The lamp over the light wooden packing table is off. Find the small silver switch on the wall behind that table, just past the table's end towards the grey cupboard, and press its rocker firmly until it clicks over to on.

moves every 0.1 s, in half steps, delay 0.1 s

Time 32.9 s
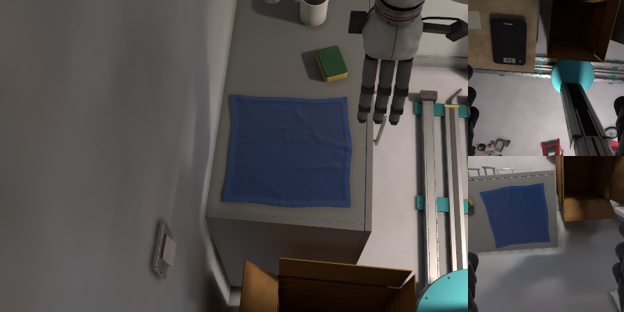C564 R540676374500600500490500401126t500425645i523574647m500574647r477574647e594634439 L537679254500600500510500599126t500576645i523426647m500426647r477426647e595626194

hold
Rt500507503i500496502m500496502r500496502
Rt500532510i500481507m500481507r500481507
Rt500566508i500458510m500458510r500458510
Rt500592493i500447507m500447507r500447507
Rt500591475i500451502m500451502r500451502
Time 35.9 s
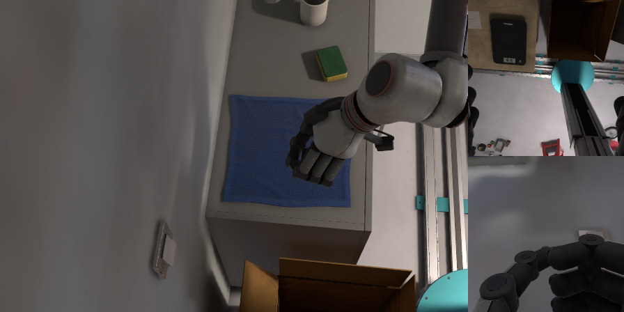C564 R507701351441581500497498400000t500500645i523511608m500511608r477511608e577646428 L537679254500600500510500599126t500576645i523426647m500426647r477426647e595626194

R432554450501494542500
R430554450501494540500e456570456
R430556450499496540500e459574453
R434554453499496540500e463578452
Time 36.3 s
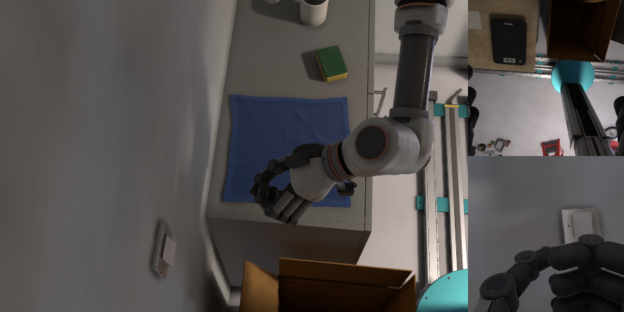C564 R491712340420560499501499400000t500500645i523511608m500511608r477511608e567659419 L537679254500600500510500599126t500576645i523426647m500426647r477426647e595626194

R440550457500494538500e470576452
R454538468501496530500
R469526479500498519500
R485512489501498511500
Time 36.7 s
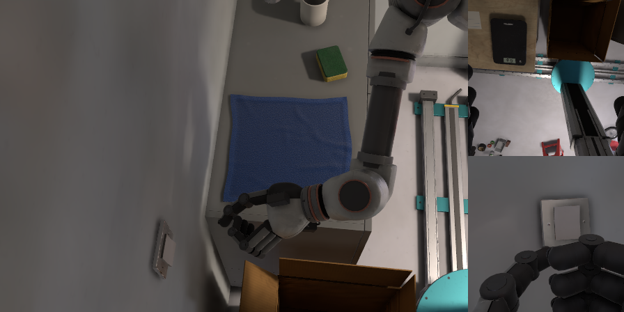C564 R478722330408539497504500400000t500500645i523511608m500511608r477511608e561674408 L537679253500600500510500599126t500576645i523426647m500426647r477426647e595626194

R495504496
hold
hold
R498504499
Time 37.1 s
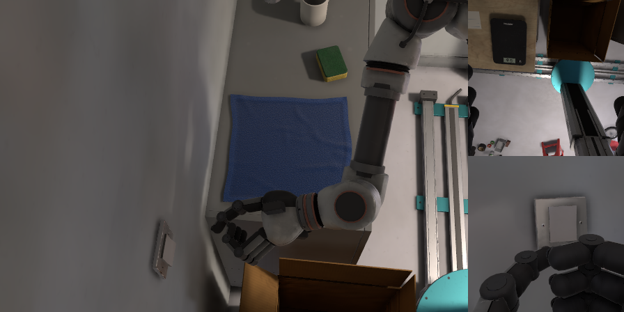C564 R476724329406534496505500400000t500500645i523511608m500511608r477511608e560677406 L537679254500600500510500599126t500576645i523426647m500426647r477426647e595626194

R487518489
R473534479497500501500
R456548473
R444552473
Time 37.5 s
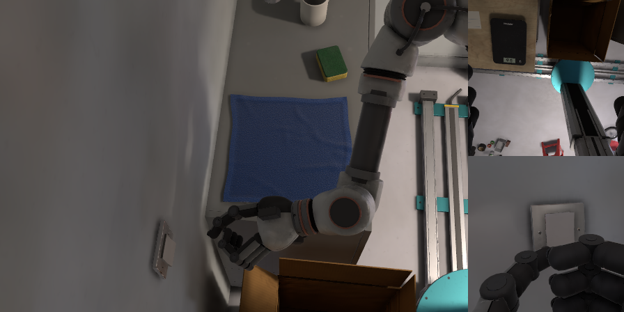C564 R473728327406534496504500400000t500500645i523511608m500511608r477511608e559680403 L537679254500600500510500599126t500576645i523426647m500426647r477426647e595626194

R439540482e493530451
R442524491
R456508498
R472502501
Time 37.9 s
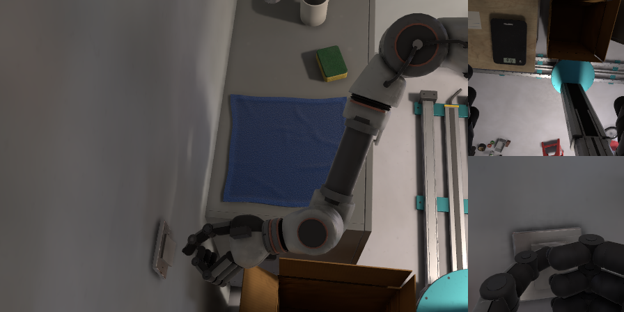C564 R460736322406534496504499400000t500500645i523511608m500511608r477511608e557688393 L537679253500600500510500599126t500576645i523426647m500426647r477426647e595626194

R482498503
R482498504
R480500504t500497501
R480500502t500496502
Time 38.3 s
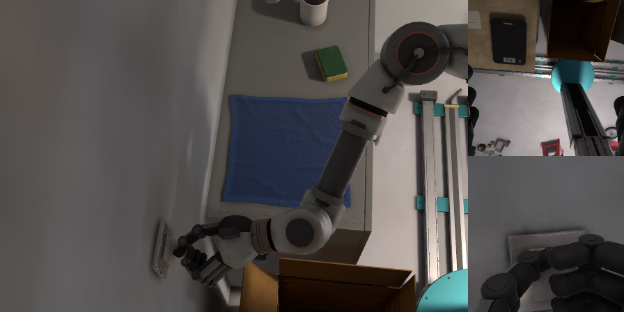C564 R457737323406534495505499400000t500503643i523511608m500511608r477511608e557690391 L537678254499600500510500599126t500576645i523426647m500426647r477426647e595626194

hold
Rt500495503
Rt500494504
hold
R491498501t500493504
R506498502t500492505
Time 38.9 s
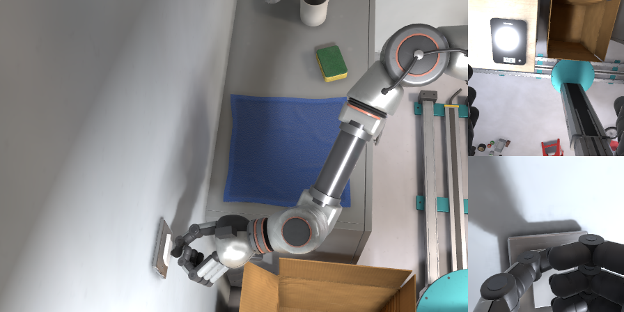C564 R456737323406534495505499400000t500504642i523511608m500511608r477511608e557690390 L537678254500600500510500599126t500576645i523426647m500426647r477426647e595626194

R525498502t500492505
R554494503500500500500t500493504e504480533
R580488506t500501500e503474541
R592482514t500503498e505472548
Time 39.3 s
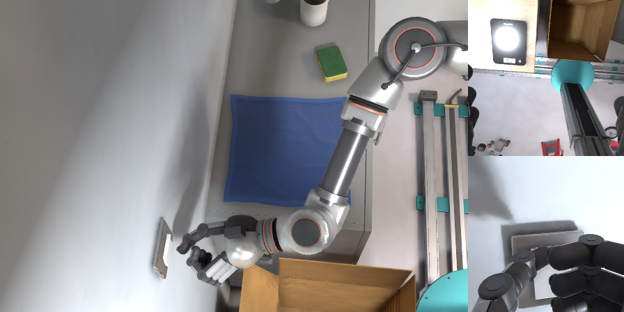C564 R461736323406534495505499400000t500496647i523511608m500511608r477511608e558688394 L536679253500600500510500599126t500576645i523426647m500426647r477426647e595626194

R590480519t500504498e508474551
R584478521t500503498e510474547
R577478523
R557482519
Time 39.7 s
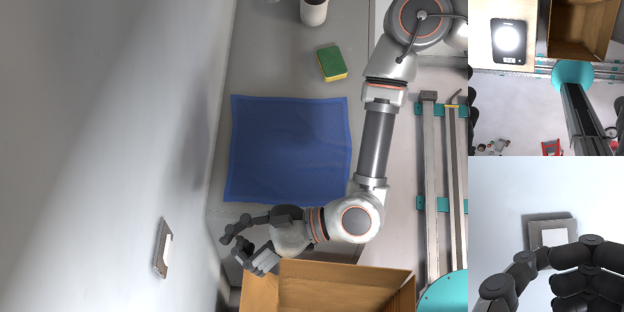C564 R481732327406534495505499400000t500499646i523511608m500511608r477511608e559682405 L537679254500600500510500599126t500576645i523426647m500426647r477426647e595626194

R538488513
R519492506
hold
hold
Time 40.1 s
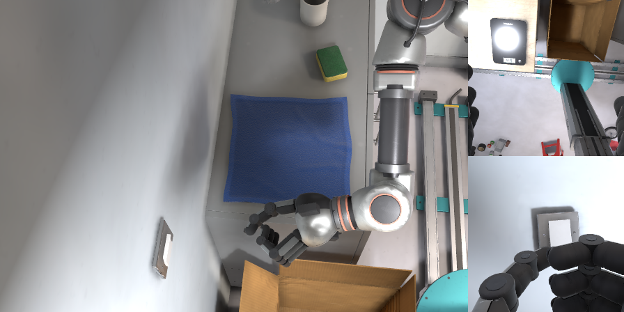C564 R490729330406534495505499400000t500500645i523511608m500511608r477511608e561680410 L537679254500600500510500599126t500576645i523426647m500426647r477426647e595625194

hold
Ri500500501r500500501
Rt500489504i500504511m500504511r500504511
Rt500465508i500520531m500520531r500520531
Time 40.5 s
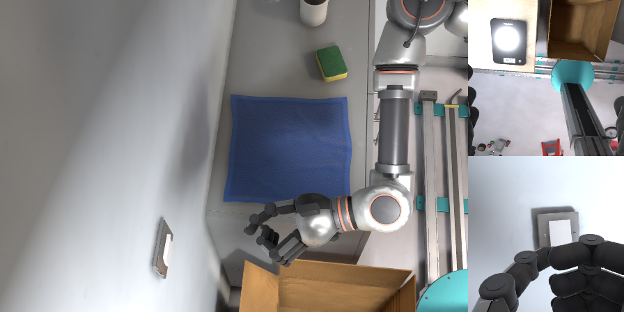C564 R490729330406534495505499400000t500500645i523511609m500511609r477511609e561680410 L537679253500600500510500599126t500576645i523426647m500426647r477426647e595625194

Rt500443505i500546537m500546537r500546537
Rt500437497i500556525m500556525r500556525
Rt500453493i500540509m500540509r500540509
Rt500471492
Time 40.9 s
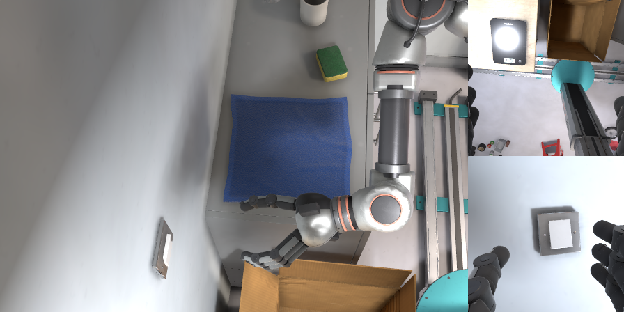C564 R490729330406534495505499400097t500445651i523560648m500560648r477560648e561680410 L537679254500600500510500599126t500576645i523426647m500426647r477426647e595625194

Ri500509499m500509499r500509499
Ri500505499m500505499r500505499
Rt500497499
hold
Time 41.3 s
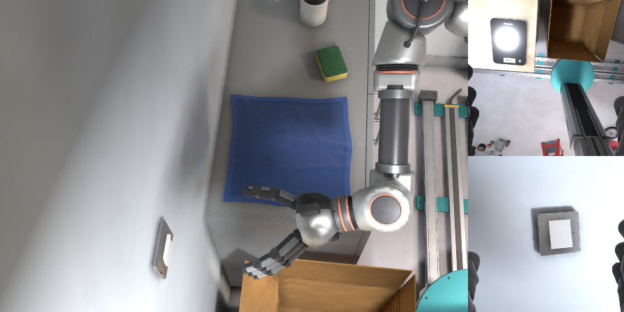C564 R490729330406534495505499400126t500426645i523574647m500574647r477574647e561680410 L537679254500600500510500599126t500576645i523426647m500426647r477426647e595625194

hold
hold
hold
hold
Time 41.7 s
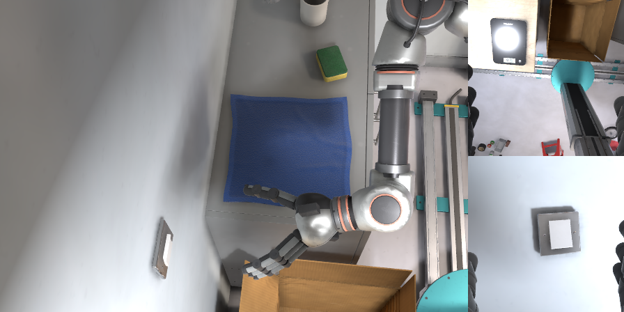C564 R490729330406534495505499400126t500424645i523574647m500574647r477574647e561680410 L537679254500600500510500599126t500576645i523426647m500426647r477426647e595625194

hold
hold
hold
hold
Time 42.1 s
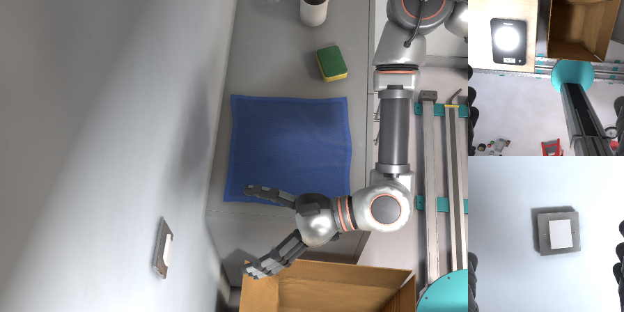C564 R490729330406534495505499400126t500424645i523574647m500574647r477574647e561680410 L537679254500600500510500599126t500576645i523426647m500426647r477426647e595625194

done
